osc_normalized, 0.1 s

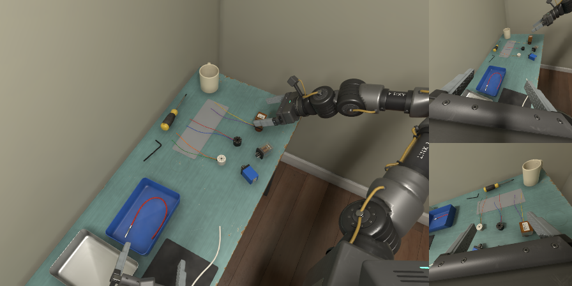R 436 -584 177, 81 11 -58, 5 -99 -13, 110. L 444 9 342, 42 -76 -49, -89 -25 -37, 110. Camera 256 94 1033, 26 -48 -84, -88 -48 0

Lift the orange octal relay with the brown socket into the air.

[-0.025, -0.071, -0.099, -0.024, -0.005, 0.001, -1.00, 0.000, 0.000, 0.000, 0.000, 0.000, 0.000, -1.00]
